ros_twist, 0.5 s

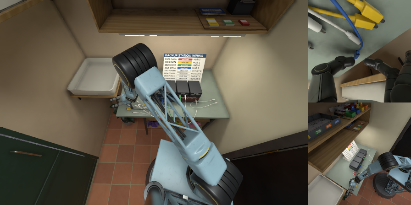R 510 666 28, 28 54 -79, -70 68 21, 23, tips 0 -24 158, 30 125 157, 0 22 160, -30 125 157. Base. Camera 8 224 896, 53 16 -83, 28 -96 0

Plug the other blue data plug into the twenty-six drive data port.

twist: {linear: {x: 0.000, y: 0.000, z: -0.020}, angular: {x: 0.00, y: 0.00, z: 0.00}}
gripper: {position: 0.023}
thumb: {thumb_x: 0.000, thumb_y: 0.000, thumb_z: 0.000}
index: {index_x: 0.000, index_y: 0.000, index_z: 0.000}
middle: {middle_x: 0.000, middle_y: 0.000, middle_z: 0.000}
ring: {ring_x: 0.000, ring_y: 0.000, ring_z: 0.000}
cmd_vel: {linear: {x: 0.000, y: 0.000}, angular: {z: 0.000}}
